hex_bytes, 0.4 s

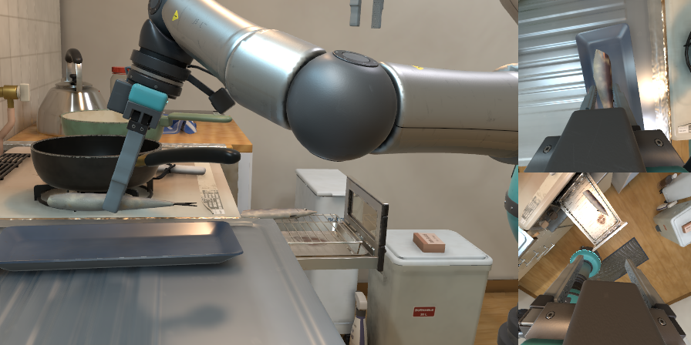R 206 -48 1188, 0 100 0, 60 0 80, 80. L -164 186 679, -32 95 -6, -11 2 99, 30. Camera 1061, 1 21 98, 100 -4 0

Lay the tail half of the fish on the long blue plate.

8008008008008008000007D07A098786080A7F2A57
